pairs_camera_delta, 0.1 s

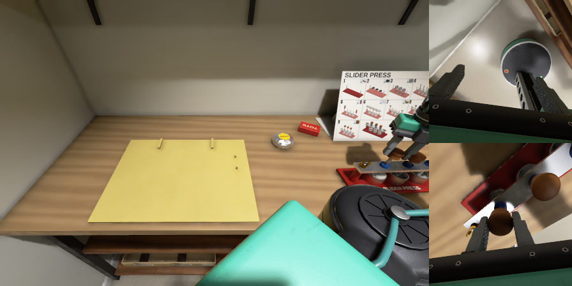R 567 32 555, 0 74 67, 89 30 -33, 36. L -461 197 96, 0 75 66, 80 -40 46, 110. Base. Head -37 42. Camera 539, 0 -75 -66

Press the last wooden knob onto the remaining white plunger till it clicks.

R: position x=+0 y=+7 z=+7 grip=-11 | L: position x=+0 y=+0 z=+0 | base forward=+0 left=+0 turn_left=+0.0 | head pan=+0.2 tilt=+0.0
